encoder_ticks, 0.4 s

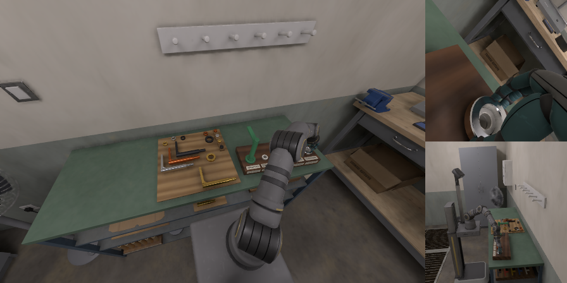R joints 38 55 -26 68 -4 31 40, 375 -520 62, -4 -1 -100, 6 -100 0, 49, tips 13 9 105, 18 70 106, 3 70 106. Torso joints 577. Base. Camera 16 137 688, 65 -18 -73, -26 -97 0
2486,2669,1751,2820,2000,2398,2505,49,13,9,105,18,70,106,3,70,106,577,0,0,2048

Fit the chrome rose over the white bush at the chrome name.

2486,2676,1751,2822,2001,2390,2508,34,14,29,101,18,58,104,4,62,105,577,0,0,2048
